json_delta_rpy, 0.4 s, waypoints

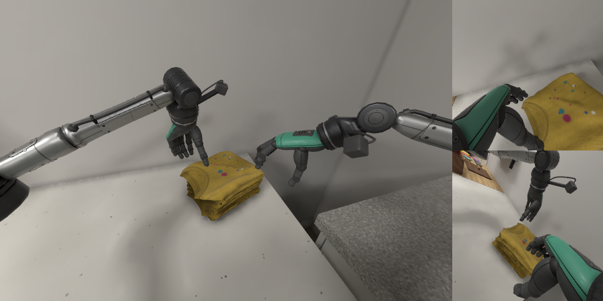R 504 -141 995, 7 20 -98, 56 80 20, 74, tips 15 3 124, 21 92 126, 4 91 125, -13 92 122, -27 91 108. L 591 67 987, -10 -24 -96, -80 -55 23, 94, tips 15 7 124, 21 -101 125, 4 -101 125, -13 -101 122, -28 -101 104. Base. Head -2 22. Camera 173 -4 1270, 85 -3 -53, -3 -100 1

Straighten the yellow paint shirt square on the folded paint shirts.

{"right": {"position": {"x": 7.9, "y": -16.6, "z": 20.2}, "rotation": {"roll": -1.1, "pitch": -0.2, "yaw": 6.1}, "grip": 0.91, "thumb": {"thumb_x": -0.1, "thumb_y": -8.2, "thumb_z": 0.0}, "index": {"index_x": 0.0, "index_y": 7.9, "index_z": 0.1}, "middle": {"middle_x": 0.0, "middle_y": 7.9, "middle_z": 0.1}, "ring": {"ring_x": 0.0, "ring_y": 8.0, "ring_z": 0.1}, "little": {"little_x": -0.2, "little_y": 8.2, "little_z": -3.1}}, "left": {"position": {"x": -34.8, "y": 7.9, "z": 7.4}, "rotation": {"roll": 3.7, "pitch": -1.1, "yaw": -1.8}, "grip": 1.00, "thumb": {"thumb_x": 0.0, "thumb_y": 2.4, "thumb_z": 0.0}, "index": {"index_x": 0.0, "index_y": -2.2, "index_z": 0.0}, "middle": {"middle_x": 0.0, "middle_y": -2.5, "middle_z": 0.0}, "ring": {"ring_x": 0.0, "ring_y": -3.6, "ring_z": 0.0}, "little": {"little_x": 0.0, "little_y": -2.6, "little_z": -1.3}}, "base": {"forward": 0.1, "left": 0.0, "turn_left": 0.0}}
